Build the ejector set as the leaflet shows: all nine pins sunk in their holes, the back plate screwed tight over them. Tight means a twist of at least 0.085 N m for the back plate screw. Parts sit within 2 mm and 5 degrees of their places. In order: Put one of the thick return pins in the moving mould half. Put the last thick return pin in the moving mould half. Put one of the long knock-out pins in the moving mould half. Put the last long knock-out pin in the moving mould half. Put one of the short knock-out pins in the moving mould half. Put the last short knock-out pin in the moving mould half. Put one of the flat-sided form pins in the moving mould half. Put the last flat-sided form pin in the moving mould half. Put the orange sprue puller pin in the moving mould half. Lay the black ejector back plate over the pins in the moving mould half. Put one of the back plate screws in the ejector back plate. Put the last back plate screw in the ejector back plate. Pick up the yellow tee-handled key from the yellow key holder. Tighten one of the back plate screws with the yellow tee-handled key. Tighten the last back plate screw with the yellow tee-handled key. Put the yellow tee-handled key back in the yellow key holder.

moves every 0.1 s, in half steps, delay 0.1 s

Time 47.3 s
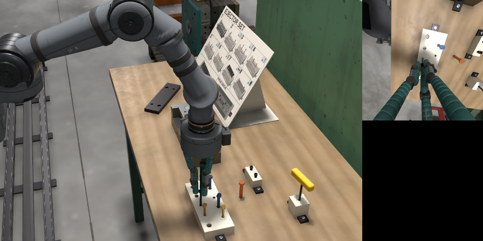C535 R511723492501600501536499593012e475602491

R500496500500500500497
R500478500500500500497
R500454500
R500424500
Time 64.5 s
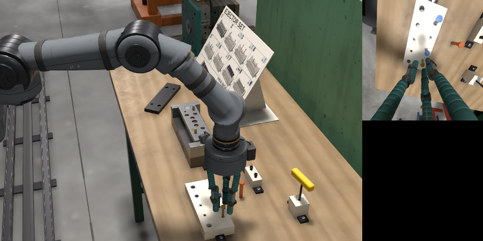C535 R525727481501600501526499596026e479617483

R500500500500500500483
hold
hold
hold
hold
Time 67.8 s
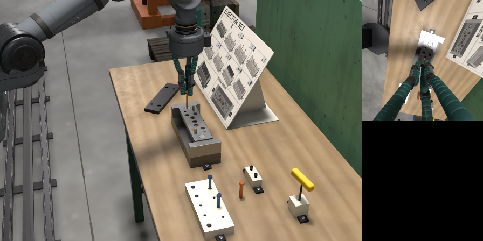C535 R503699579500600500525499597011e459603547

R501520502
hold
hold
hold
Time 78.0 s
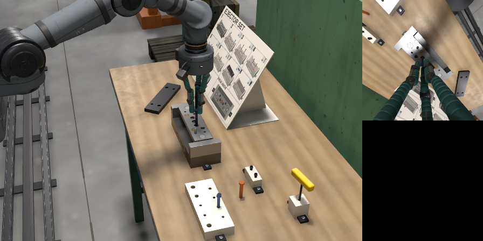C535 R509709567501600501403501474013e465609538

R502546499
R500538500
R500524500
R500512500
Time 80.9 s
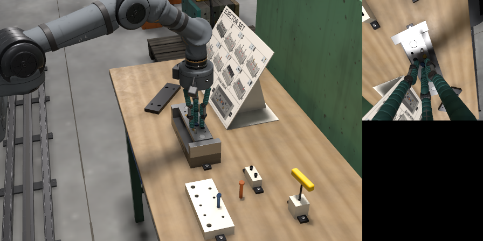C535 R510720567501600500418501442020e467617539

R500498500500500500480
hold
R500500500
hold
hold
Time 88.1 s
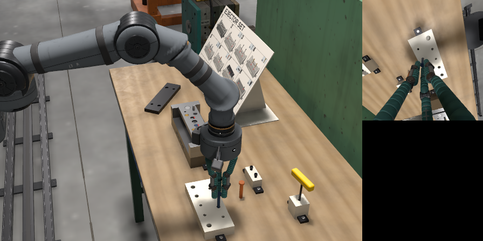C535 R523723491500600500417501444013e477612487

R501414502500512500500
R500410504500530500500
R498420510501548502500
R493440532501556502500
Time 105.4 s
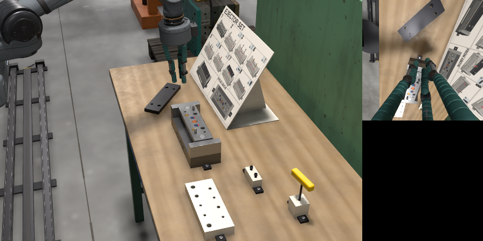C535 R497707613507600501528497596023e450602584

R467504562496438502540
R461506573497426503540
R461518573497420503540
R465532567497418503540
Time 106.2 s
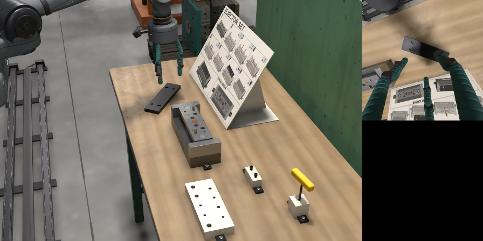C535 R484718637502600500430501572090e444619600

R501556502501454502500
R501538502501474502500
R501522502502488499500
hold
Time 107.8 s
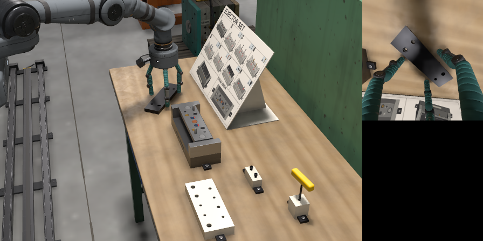C535 R483740639501600502408500540103e444641601

hold
R500500500499500498460
R500500500500500500460
R500500500500500500460
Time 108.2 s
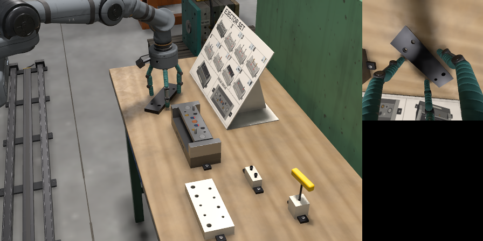C535 R483741639502600501408501540101e443641601

R500500500500500500460
R501500502500500500460
R500500500500500500460
R500500500500502500490
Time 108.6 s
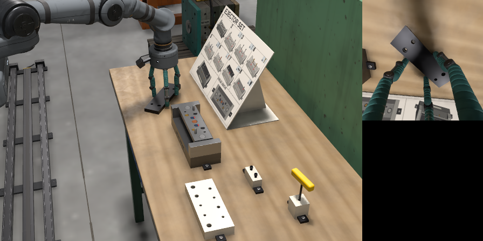C535 R483741639501600501408501539080e443642602

R500500500500502500490
R500500500500500500490
hold
R500496500
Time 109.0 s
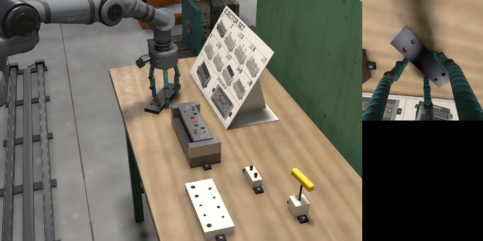C535 R483741639501600501408501540079e443642601

R501476502
R501450502
R503412503502498499500
R499382498500494500500
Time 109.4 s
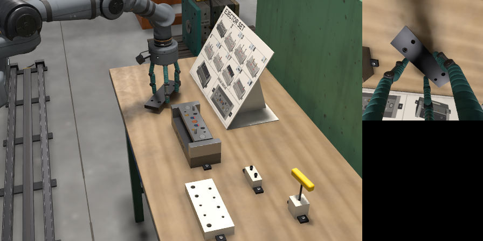C535 R483735639502600501408501539079e444637602

R505376487500486500500
R512390474501480502500
R530424446501478502500
R545456422501478502500
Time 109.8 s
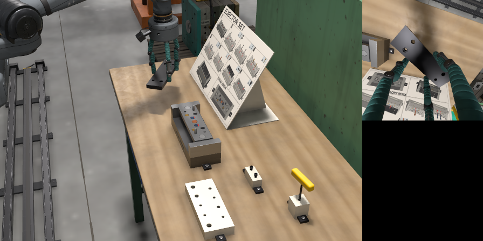C535 R485712636502600501404501528079e445616598

R553478405501476502500
R553488405501476502500
R551492406500478500500
R552490408500478500500
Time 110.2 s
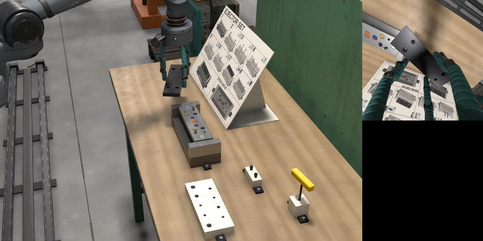C535 R496709618501600502401501512079e452610585

R551490406500476500500
R552492403500478500500
R551492406500480500500
R548492409498478501500
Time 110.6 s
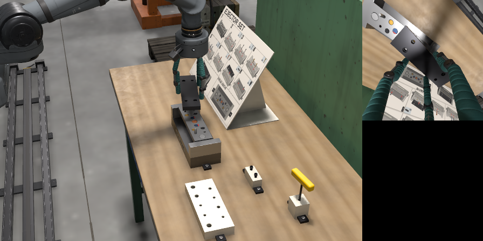C535 R508709598501600502400501493079e459611571

R542492423500480500500
R534494436500484500500
R526494451500490500500
R516496468500494500500
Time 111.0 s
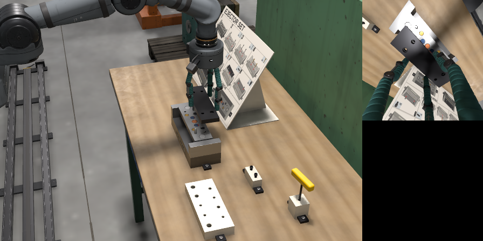C535 R518709578500600502403501477079e464616560

R507496486
R500496496
hold
hold
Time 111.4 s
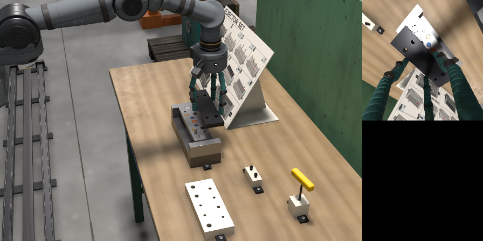C535 R520710576501600502403501475079e466619558

hold
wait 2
R496490500
R495488498
R495490498
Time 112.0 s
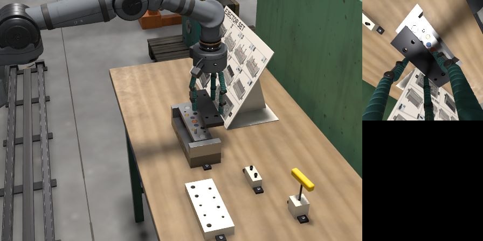C535 R520710576501600502403501475079e466619558

hold
hold
hold
R480494494498498501500
R462498489
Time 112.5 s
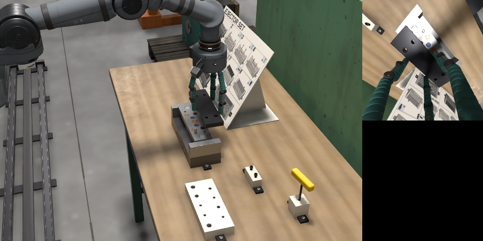C535 R520710576501600502403501475079e465618558

R452504487501498502500
R457508487
R474512492
R492512497
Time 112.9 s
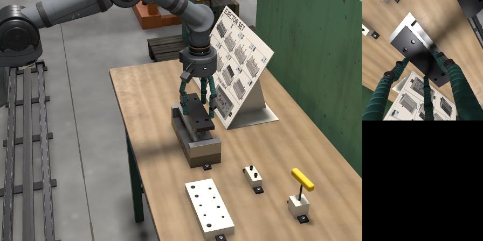C535 R512713573501600502403502474079e463609556

R498512501
R498510501
R495510498
R495508498500498500500
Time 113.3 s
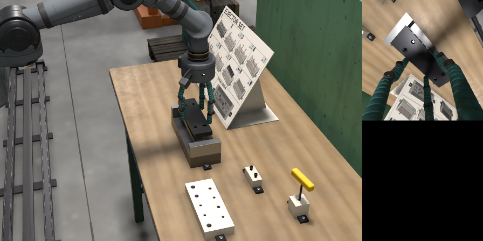C535 R511718573500600502403501474079e464611556

R496504500
hold
hold
R496502500500498500513
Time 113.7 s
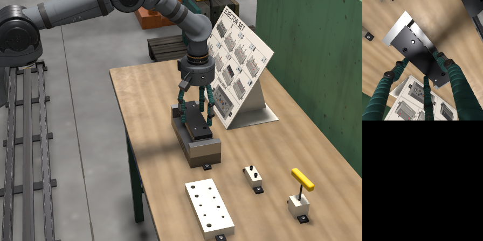C535 R511720573501600502403501474079e464613556

hold
R495500498501500502500
R497500499
hold
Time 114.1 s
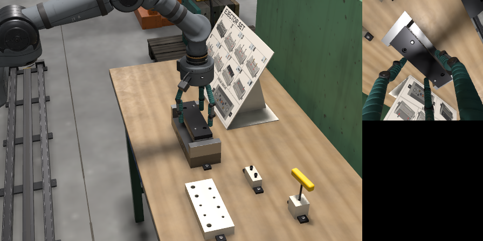C535 R511720573501600502403502474093e464613556

hold
R500490500
R500470500
R500454500
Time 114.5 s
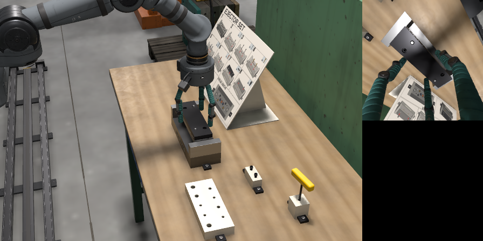C535 R511719573501600502403501474092e464612556

R500448500
R500456500
R500468500
R500482500
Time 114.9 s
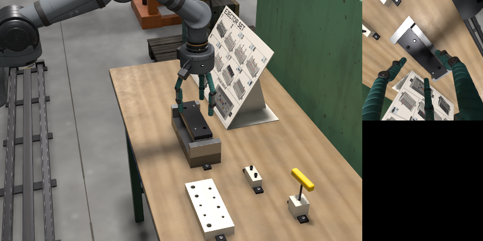C535 R511710573501600502404502474092e462605555

hold
hold
hold
hold
hold
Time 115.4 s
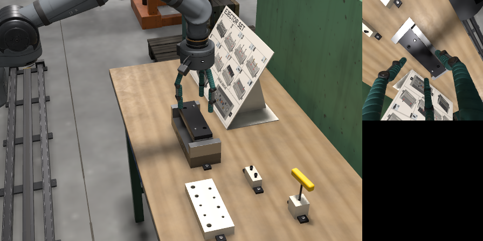C535 R511707573501600502403501474092e462604555

R503500501
hold
hold
hold
B500496500
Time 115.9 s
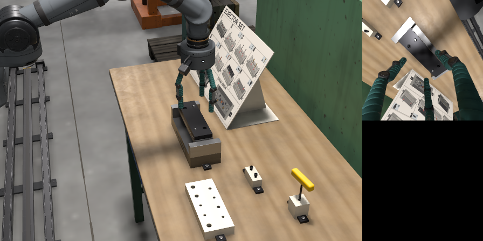C535 R511707573501600502404501474092e462604555

B500486500
B500472500
B500458500
B500448499
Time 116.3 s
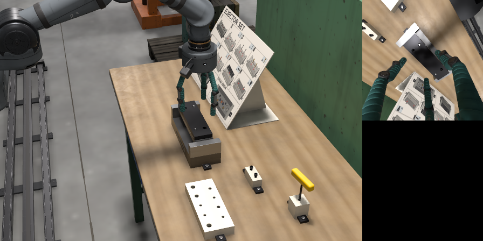C535 R513707566501600501404501474092e463604550

B500442499
B500442500
B500445500
B500453500
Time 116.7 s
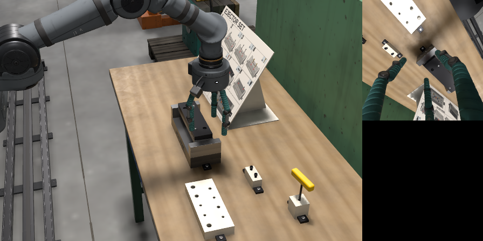C535 R520707540501600502403501474092e470604526

B500464500
R500500504 B500478500
hold
hold
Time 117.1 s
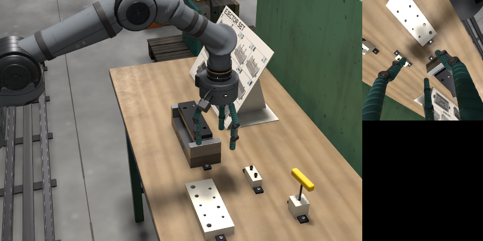C535 R523707526501600503403501474092e474604509

hold
hold
hold
hold
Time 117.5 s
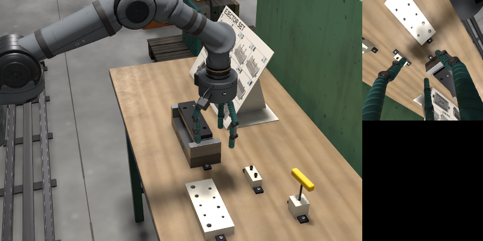C535 R523707528501600502403501474092e474604510

hold
hold
hold
hold
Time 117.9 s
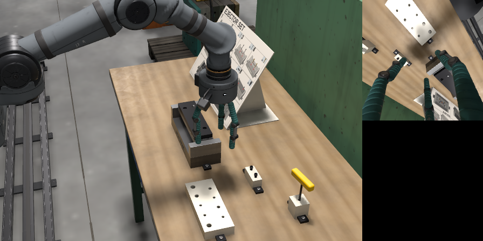C535 R523707528501600502403501474092e474604510

R522502499501516497460
R544504500503534492460
R562506500504548489460
R571506500506554489460
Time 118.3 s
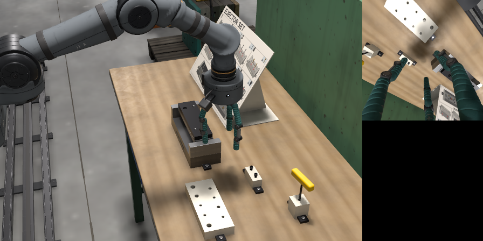C535 R528707527503600503401504486087e475607510

R572510500508556488460
R570518499508558488460
R553536500509558487462
R536556501511556486500
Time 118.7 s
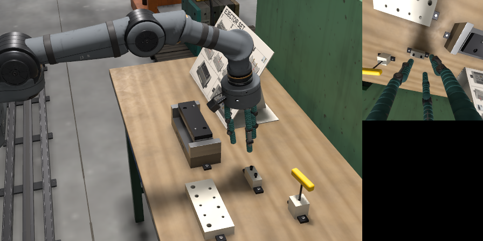C535 R544710527514599504407511535048e478621510

R521562502512552488500
R510560502513548490500
R503548503509532491500
R500536500506518493500
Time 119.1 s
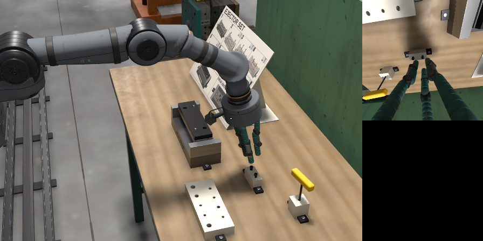C535 R548723527523597506427513568024e479627510

R500520500503508497500
hold
hold
hold
hold
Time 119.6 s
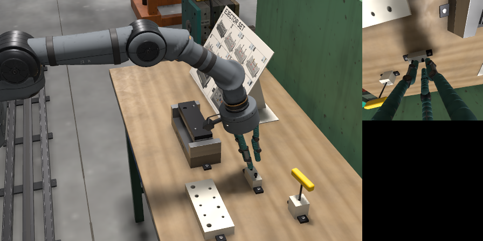C535 R548727527525597506431513572024e479628511

hold
R499500503
hold
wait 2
R502516499
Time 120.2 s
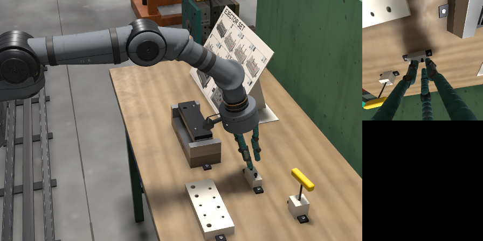C535 R548727528525597507431513572024e479628511

R502530499499500503500
R504530500
R505520502
R503510501
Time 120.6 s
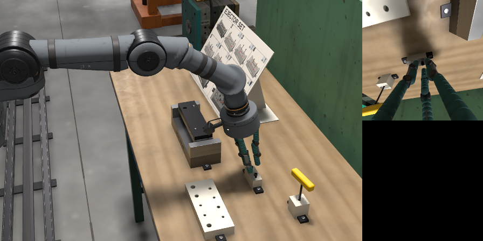C535 R548731528524597506431512571024e478635511

hold
hold
R502502499500500500484
hold
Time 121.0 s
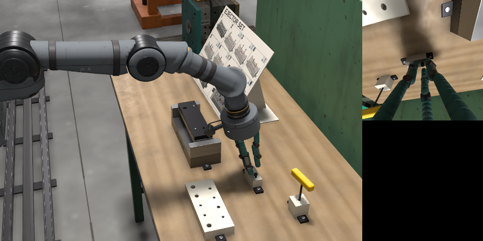C535 R548732528524597506431513571024e478637511

hold
hold
hold
hold
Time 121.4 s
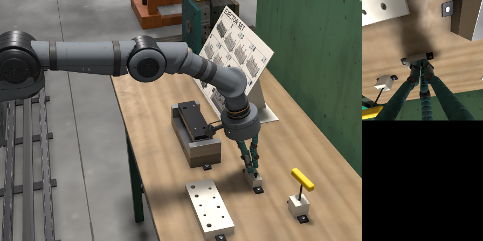C535 R548733528524597506431512571009e478638511

R501496502
R501476502500500500497
R501450502
R497422503501508502500
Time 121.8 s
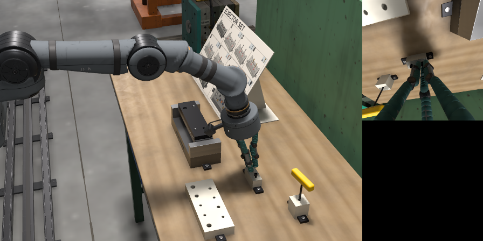C535 R548731528524597506431512571009e478635511

R488406508501518506500
R467414529500520509500
R446432549501520511500
R429464566499520512500
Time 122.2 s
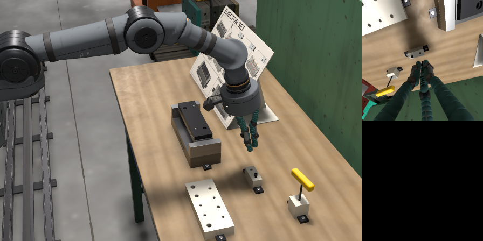C535 R547715529522597505437510577009e477618513

R421488572498522510500
R418500575498522510500
R423500571498520510500
R432500562499518507500
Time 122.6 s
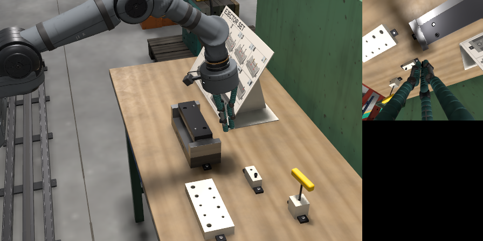C535 R531708544516599502449506586009e470606525

R443502553498514505500
R461512536500510504500
R480522518
R494518505499502503500
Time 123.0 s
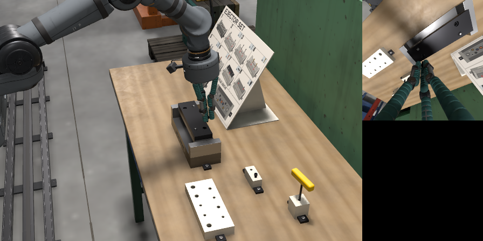C535 R518708557512599499460505592009e465603535

R499508503
hold
hold
hold
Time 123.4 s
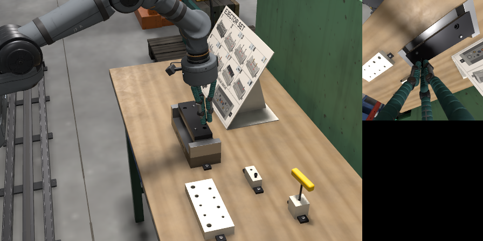C535 R516711558511599499462505592009e465605536

hold
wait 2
R499510498501500506500
R497518499504500514500
R497520499503500512500
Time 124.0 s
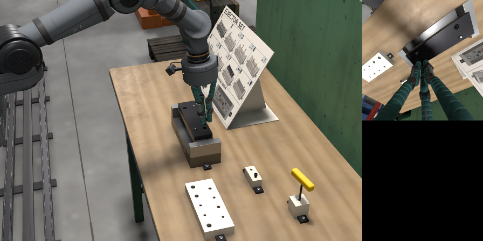C535 R516712558509600499461504592009e466607536

R500516500
R498514501501500502500
R498512501
hold
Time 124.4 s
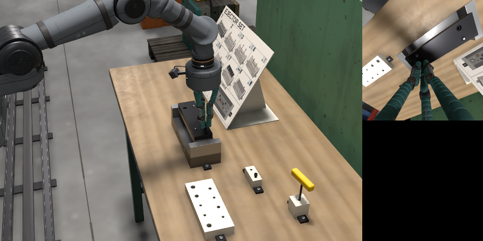C535 R516715558503600500461501592009e468612535

hold
R500494500
R500484500501500502500
R502476499502500504500
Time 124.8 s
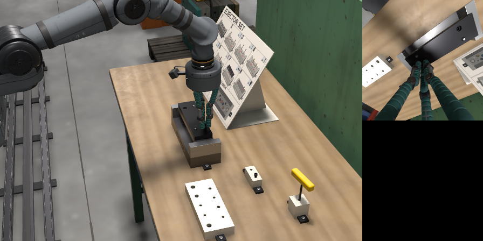C535 R515716558503600501461500592009e468612535

R502476499
R500484500499500503500
hold
hold
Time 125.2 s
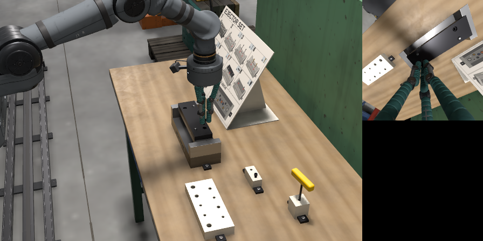C535 R516711558501600501461499592009e468611534

hold
hold
R502510499
R503520501
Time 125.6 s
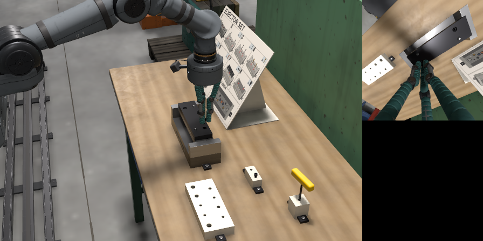C535 R516711558501600501461499592009e468611534

R503522501
R500518500
R500512500
R500508500
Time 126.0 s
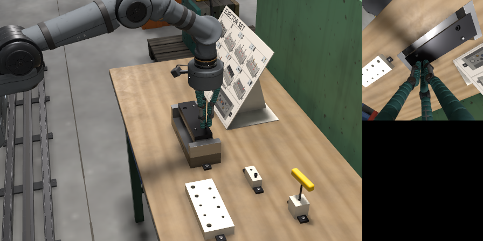C535 R516716558500600501461499592009e469614534

R500504500
hold
hold
R498504501
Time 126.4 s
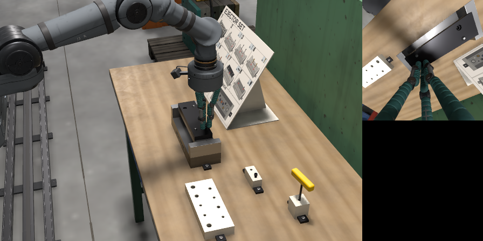C535 R516716558501600501461499592009e469615534

R498506501
hold
hold
hold
